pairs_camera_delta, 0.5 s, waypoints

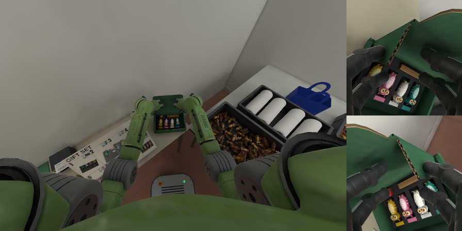R 48 -67 844, -22 -2 97, 82 53 20, 41, tips 19 -27 146, 18 30 147, -18 28 146, -18 -28 147. L -116 -56 837, 13 -4 99, 76 -64 -13, 41, tips 18 26 146, 18 -31 147, -18 -28 147, -18 28 147. Base. Head -5 58. Camera 1656, 0 -53 -85

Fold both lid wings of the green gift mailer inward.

R: position x=+10 y=-1 z=+3 rotation rx=+0.4 ry=+0.4 rz=-3.1 grip=-1 thumb thumb_x=+1 thumb_y=-3 thumb_z=+1 index index_x=+0 index_y=-6 index_z=-1 middle middle_x=+0 middle_y=+0 middle_z=+0 ring ring_x=+0 ring_y=+0 ring_z=+0 | L: position x=-10 y=-1 z=+3 rotation rx=+0.4 ry=-0.1 rz=+3.5 grip=-3 thumb thumb_x=+1 thumb_y=+3 thumb_z=+1 index index_x=+0 index_y=+7 index_z=-1 middle middle_x=+0 middle_y=+0 middle_z=+0 ring ring_x=+0 ring_y=+0 ring_z=+0 | base forward=+0 left=+0 turn_left=+0.0 | head pan=-0.2 tilt=+0.0
